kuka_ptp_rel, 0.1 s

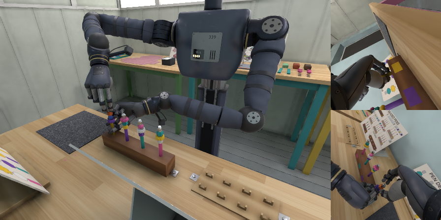R joints 118 67 -124 121 -100 39 -158, 497 -217 151, 5 4 -100, 79 60 7, 21, tips 15 29 124, 24 64 125, 6 65 125, -10 40 66, -21 39 60. L joints 38 2 -77 95 -22 -43 -20, 507 -213 66, 96 -11 -25, 12 99 0, 0, tips 15 -40 123, 24 -54 126, 5 -48 125, -10 -43 56, -22 -42 51. Torso joints 710. Base. Camera 885 204 407, -79 -41 -46, -45 89 -3

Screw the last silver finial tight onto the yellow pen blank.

R: PTP_REL {A1 0.01, A2 0.04, A3 -0.02, A4 -0.03, A5 0.06, A6 -0.02, A7 -0.09}
R: GRIP(20.6)
L: PTP_REL {A1 0.01, A2 -0.04, A3 -0.01, A4 -0.05, A5 0.01, A6 0.00, A7 -0.01}
